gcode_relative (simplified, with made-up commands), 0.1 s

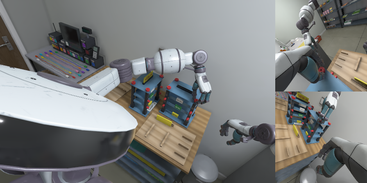R 732 -243 197, 1 0 -100, 67 74 1, 31, tips 22 32 153, 33 84 154, 9 83 154. L 790 -2 269, -1 0 -100, 32 95 -1, 18, tips 20 -38 154, 34 -76 155, 9 -77 155. Base. Camera 68 -180 890, 54 51 -67, 72 -69 5

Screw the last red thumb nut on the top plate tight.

T1 G91 G1 X0.0 Y0.0 Z0.0 A0.0 B0.0 C0.0 S30.7
T2 G91 G1 X-0.2 Y-0.4 Z0.9 A0.0 B0.0 C0.0 S3.0
T2 M100 (thumb) 0.0 6.2 2.0
T2 M100 (index) 0.1 -2.7 0.7
T2 M100 (middle) 0.1 -2.0 1.2
